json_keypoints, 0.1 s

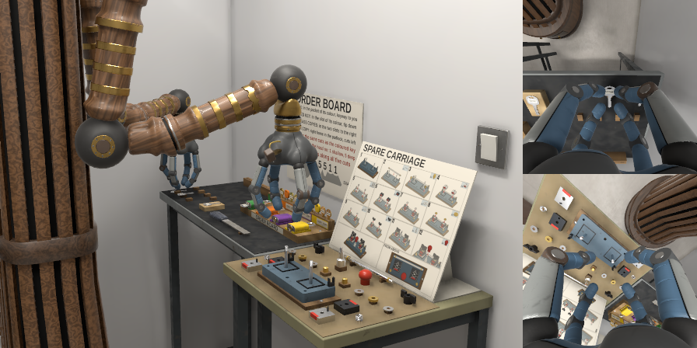R 374 -303 185, 0 0 -100, 10 100 0, 78, tips 0 -49 179, 49 0 179, 0 48 179, -48 0 179. L 441 538 54, 0 0 -100, -70 71 0, 30, tips 0 24 179, 25 0 179, 0 -25 179, -26 0 179. Base. Camera -354 -1538 598, 46 86 -23, 88 -47 0
{"right": {"points": [373.8, -303.2, 304.5, 369.0, -351.8, 184.5, 378.6, -254.6, 184.5], "thumb": [0.0, -48.9, 179.2], "index": [49.1, 0.2, 179.1], "middle": [0.4, 48.3, 179.2], "ring": [-48.3, -0.1, 179.0]}, "left": {"points": [441.1, 538.1, 174.2, 423.7, 555.6, 54.1, 458.9, 519.9, 54.3], "thumb": [0.0, 24.5, 179.1], "index": [25.2, 0.4, 179.2], "middle": [-0.2, -25.2, 178.9], "ring": [-25.5, 0.0, 179.0]}, "base": [0.0, 0.0, 0.000]}

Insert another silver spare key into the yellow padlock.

{"right": {"points": [373.9, -303.2, 304.5, 369.1, -352.1, 184.5, 378.8, -254.2, 184.5], "thumb": [0.0, -48.8, 179.1], "index": [49.0, 0.2, 179.2], "middle": [0.4, 48.6, 179.3], "ring": [-48.3, 0.0, 179.2]}, "left": {"points": [441.3, 537.6, 155.1, 425.6, 553.8, 35.1, 457.9, 521.0, 35.2], "thumb": [0.0, 22.8, 178.1], "index": [22.1, 0.4, 177.8], "middle": [-0.2, -22.4, 177.5], "ring": [-22.2, 0.0, 177.6]}, "base": [0.0, -0.1, 0.000]}
